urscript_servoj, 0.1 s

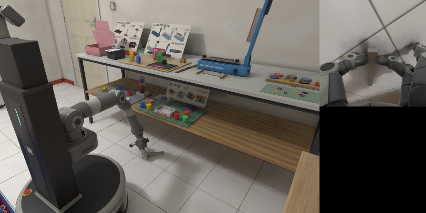R joints -6 88 -3 70 -18 15 -32, 685 20 23, 18 -8 -98, 66 75 6, 15, tips 0 -22 158, 30 98 175, 0 16 160, -30 97 176. Torso joints 281. Base. Camera -482 -962 1211, 74 52 -43, 57 -82 -2
servoj([-0.1062, 1.5324, -0.0468, 1.2158, -0.3176, 0.2610, -0.5601])
rq_move(230)
set_thumb([0.000, -0.022, 0.158])
set_index([0.030, 0.098, 0.175])
set_middle([0.000, 0.016, 0.160])
set_ring([-0.030, 0.097, 0.176])
set_torso([0.281])
set_base([0.000, 0.000, 0.0000])

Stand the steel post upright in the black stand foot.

servoj([-0.1914, 1.4960, -0.0948, 1.3112, -0.2822, 0.1997, -0.4778])
rq_move(254)
set_thumb([0.000, -0.018, 0.156])
set_index([0.030, 0.095, 0.176])
set_middle([0.000, 0.010, 0.157])
set_base([0.000, 0.000, 0.0001])
